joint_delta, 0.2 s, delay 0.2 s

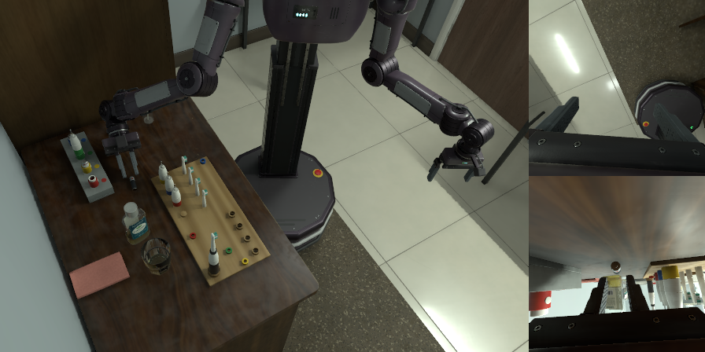R joints 34 16 125 59 9 -100 35, 315 -543 35, 82 29 -50, -33 94 0, 27. L joints 0 0 37 96 1 -97 -38, 375 457 106, 0 0 -100, 0 -100 0, 110. Torso joints 842. Base. Camera 1217 -239 1256, -59 8 -80, 4 100 7

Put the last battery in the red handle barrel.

R491508508476498513496500 B500500500
